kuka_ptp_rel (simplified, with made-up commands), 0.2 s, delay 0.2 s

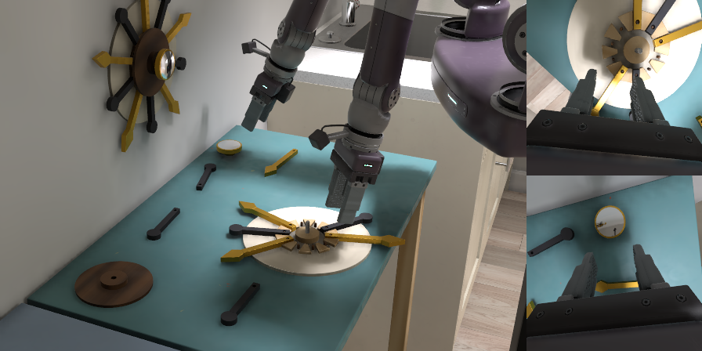R joints 16 19 77 63 62 -4 128, 468 -323 915, 37 -18 -91, -45 -89 -1, 52. L joints -36 11 80 82 -92 10 -37, 319 47 897, 22 6 -97, 26 -97 0, 49. Torso joints 834. Base. Camera 482 1223 1550, -2 -89 -45, -100 2 1

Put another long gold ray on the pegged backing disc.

R: PTP_REL {A1 2.22, A2 -5.86, A3 11.46, A4 -8.44, A5 -2.95, A6 4.24, A7 -6.42}
L: PTP_REL {A1 11.25, A2 -1.66, A3 0.89, A4 -0.23, A5 -8.80, A6 -2.84, A7 -9.40}
L: GRIP(66.7)
